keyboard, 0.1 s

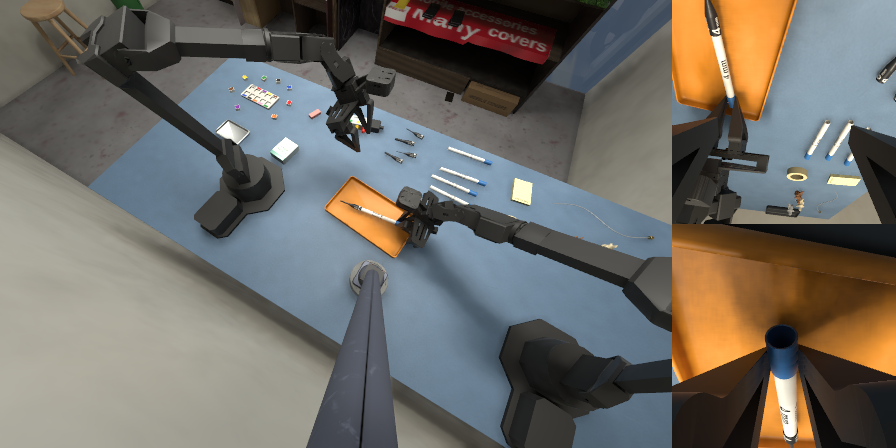R 186 615 242, -45 86 24, -41 4 -91, 13. L 68 443 401, 45 86 -26, 42 5 91, 66. Camera 642, 0 93 36, 100 0 0

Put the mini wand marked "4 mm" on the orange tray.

R> f3 x4
